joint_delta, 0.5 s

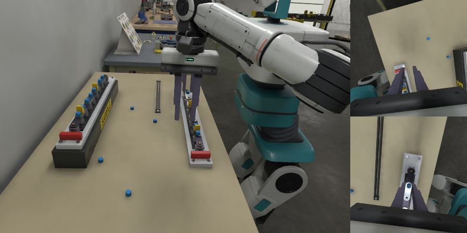R joints 117 42 -113 128 -77 74 -15, 337 -148 71, 0 1 -100, -100 -10 0, 22. L joints 124 73 -101 118 -71 105 -44, 355 339 186, 0 0 -100, 100 0 0, 29. Torso joints 338. Base. Camera 372 912 479, 1 -89 -46, -100 -4 5

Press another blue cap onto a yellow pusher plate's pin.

R477396524293553531397509 L502499501499502502500500 T498 B500500500
